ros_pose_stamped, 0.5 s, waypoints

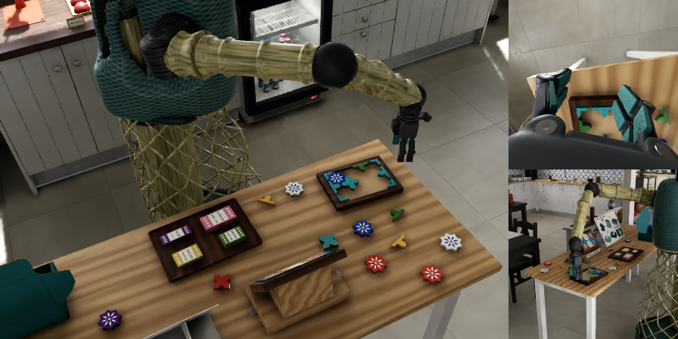R 782 15 866, 0 0 -100, 29 -96 0, 80. Base. Camera 757 -1415 2134, -25 67 -70, 95 29 -6
pose: {position: {x: 0.7825, y: 0.0150, z: 0.8663}, orientation: {x: -0.990, y: -0.144, z: -0.001, w: 0.002}}
gripper: {position: 0.0800}
base: {forward: 0.0000, left: 0.0000, turn_left: 0.000}

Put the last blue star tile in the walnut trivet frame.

pose: {position: {x: 0.7448, y: -0.1805, z: 0.8519}, orientation: {x: -0.986, y: -0.169, z: 0.002, w: 0.003}}
base: {forward: 0.0001, left: 0.0000, turn_left: 0.000}
